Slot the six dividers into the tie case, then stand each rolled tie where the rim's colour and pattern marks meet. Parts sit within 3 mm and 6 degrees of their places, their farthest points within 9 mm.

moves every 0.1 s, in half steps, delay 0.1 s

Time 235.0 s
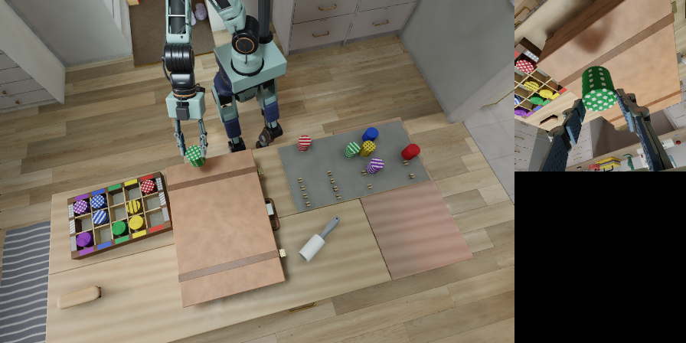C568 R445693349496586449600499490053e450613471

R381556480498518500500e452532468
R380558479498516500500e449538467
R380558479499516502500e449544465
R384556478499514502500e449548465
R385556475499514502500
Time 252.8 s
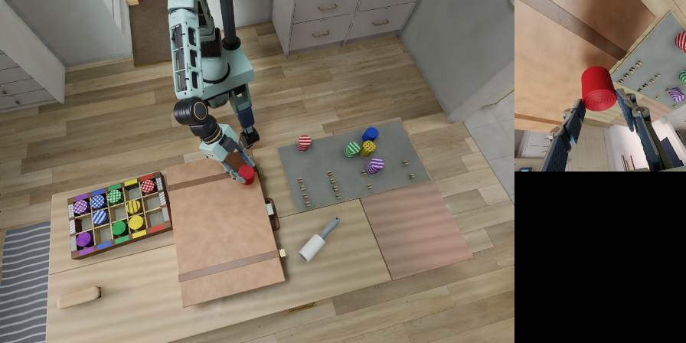C568 R486705337546586477546500589053e453610434

R392498468
R394500469
R394502469
R394502469
R392502470
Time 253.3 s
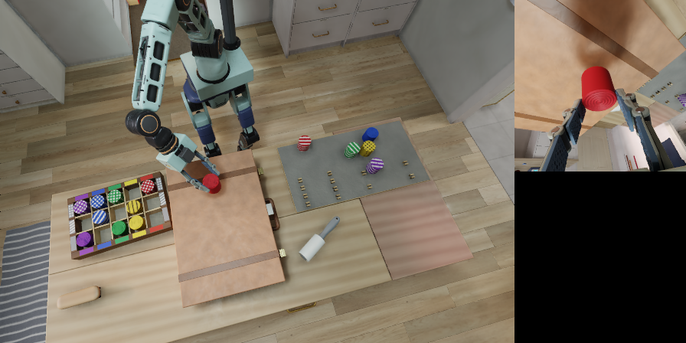C568 R457705328546586477545500589053e444614426

R394502469
R394504469498500499500
R394506469
R396514469
R396524469
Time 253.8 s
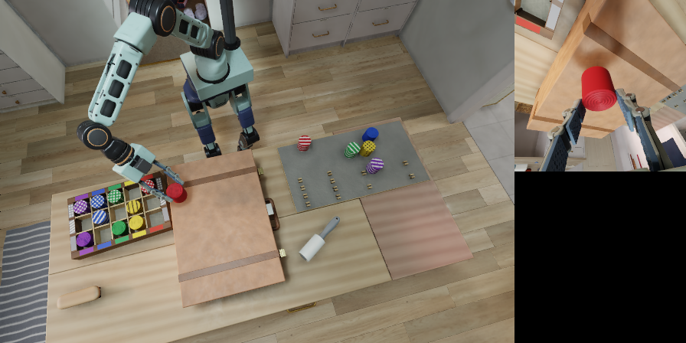C568 R427706321547585477545500589053e432623415

R403540471
R410554474
R421570477e455568457
R433582478
R449590483
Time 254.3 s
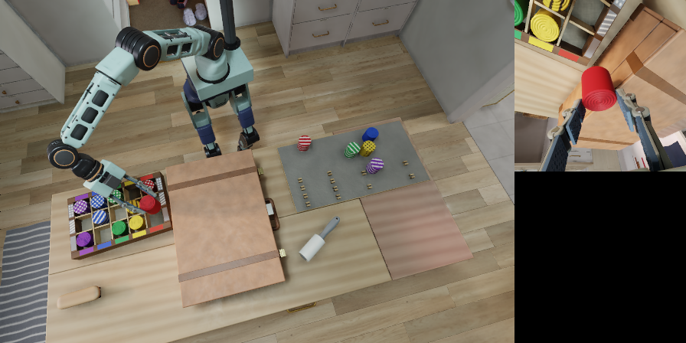C568 R402721314547585477545499590053e417640403

R458592489
R476574493
R489554496500500502500
R498526499
hold
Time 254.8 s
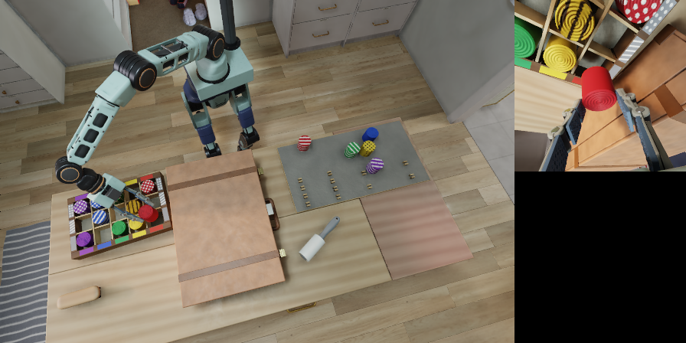C568 R394741312546586477545500589053e410655397

R500498500
hold
R500500500
R500510498
R501522498
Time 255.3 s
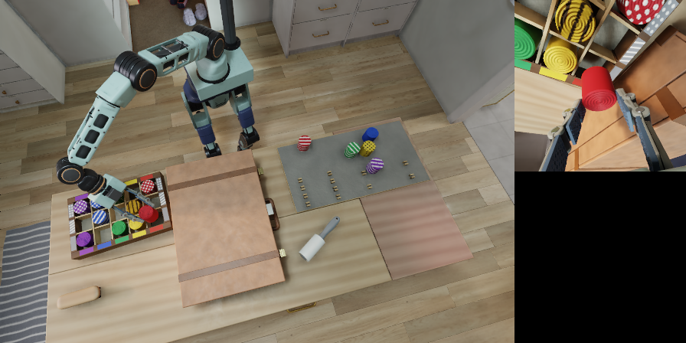C568 R394741312546586477545500589053e410656397

R501534498
R500540500
R498546500
R500548500
R500542500
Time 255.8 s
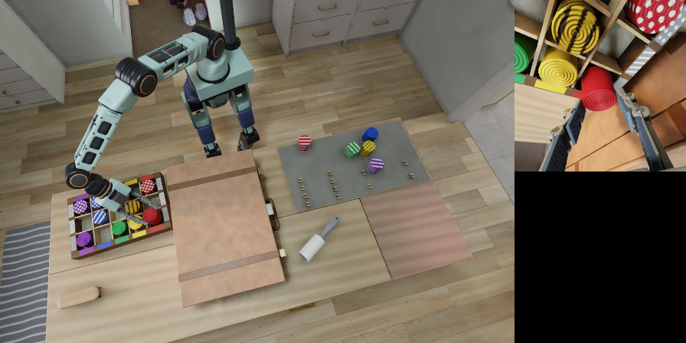C568 R394752311546586477545500589053e408660395

R500532500
R500522500
R500514500
R500506500
hold
